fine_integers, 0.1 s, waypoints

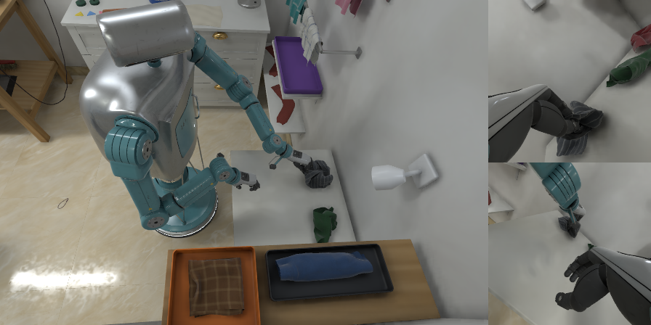R 394 -107 97, -1 2 -100, 97 22 0, 34, tips 15 22 124, 21 71 125, 4 71 125. L 657 43 73, 46 -2 -89, -88 5 -46, 0, tips 14 -39 125, 20 -50 126, 4 -47 126. Base. Camera 389 -573 1079, -2 51 -86, 98 16 8
39440,-10664,9692,-19470,-24417,-233,3356,1491,2238,12393,2117,7097,12510,408,7091,12508,65722,4288,7280,-19013,20076,-4886,0,1434,-3931,12504,1964,-5017,12552,431,-4698,12556,0,0,0

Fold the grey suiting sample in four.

40951,-10264,10901,-19113,-23760,-1354,2988,1498,2195,12394,2115,7148,12509,410,7008,12607,64589,5085,11325,-18911,19984,-5041,0,1690,-5966,11729,1955,-3801,12073,476,-4098,12222,-8,14,7
